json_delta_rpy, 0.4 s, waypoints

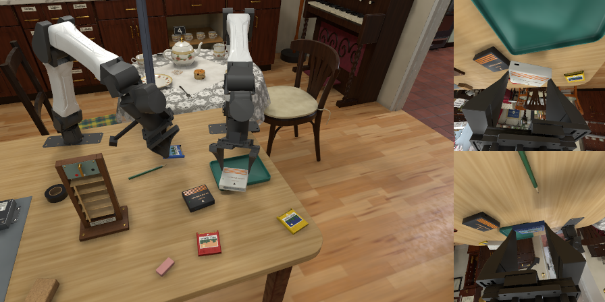R 286 42 93, -12 53 -84, -98 -17 3, 56. L 389 246 82, 47 -16 -87, 34 94 2, 74. Camera 987 123 630, -77 12 -62, 15 99 1

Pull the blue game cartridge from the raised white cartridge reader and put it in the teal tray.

{"right": {"position": {"x": 0.0, "y": 0.0, "z": -0.1}, "rotation": {"roll": 0.1, "pitch": 0.0, "yaw": 0.0}, "grip": 0.61}, "left": {"position": {"x": 39.4, "y": 2.9, "z": -7.5}, "rotation": {"roll": -1.7, "pitch": -2.4, "yaw": 13.2}, "grip": 0.91}}
